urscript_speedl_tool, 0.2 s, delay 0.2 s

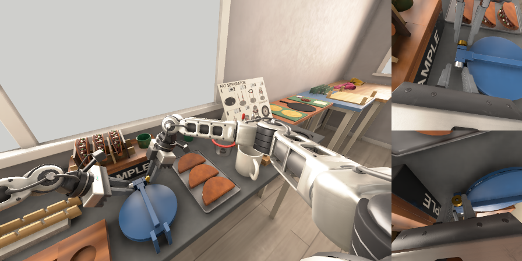R -159 397 363, -42 88 -23, 56 5 -83, 24. L -231 405 319, 54 71 46, 56 11 -82, 26. Base. Head -32 30. Camera 443, 0 50 87, 100 0 0

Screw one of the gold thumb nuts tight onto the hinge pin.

speedl(in_tool([-0.004, 0.005, -0.003, 0.30, 0.01, -0.19]), a=5) # right
rq_move(222) # right
speedl(in_tool([0.003, 0.000, 0.006, 0.17, 0.01, 0.19]), a=5) # left
rq_move(222) # left
set_base([0.000, 0.000, 0.00])
set_head([0.00, 0.00])
